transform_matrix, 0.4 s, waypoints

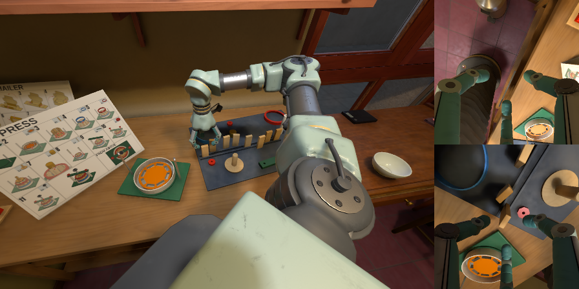R 423 -383 117, 0 0 -100, -85 52 0, 57, tips 0 -37 146, 32 18 146, -32 18 146. L 472 294 218, 0 0 -100, 98 18 0, 60, tips 0 38 147, 33 -19 147, -33 -19 146. Base. Head -49 46. Camera 78 -61 585, 45 -52 -72, -76 -65 0
right matrix: -0.520 -0.854 -0.003 0.423 -0.854 0.520 -0.001 -0.383 0.002 0.002 -1.000 0.117; gripper: 0.057; thumb: 0.000 -0.037 0.146; index: 0.032 0.018 0.146; middle: -0.032 0.018 0.146
left matrix: -0.182 0.983 0.002 0.472 0.983 0.182 0.003 0.294 0.003 0.003 -1.000 0.218; gripper: 0.060; thumb: 0.000 0.038 0.147; index: 0.033 -0.019 0.147; middle: -0.033 -0.019 0.146
base: 0.000 0.000 0.000
head: -0.857 0.803

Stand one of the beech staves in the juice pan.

right matrix: -0.520 -0.854 0.003 0.425 -0.854 0.520 0.006 -0.383 -0.006 0.001 -1.000 0.093; gripper: 0.027; thumb: 0.000 -0.020 0.146; index: 0.017 0.010 0.146; middle: -0.017 0.010 0.146
left thumb: 0.000 0.039 0.147
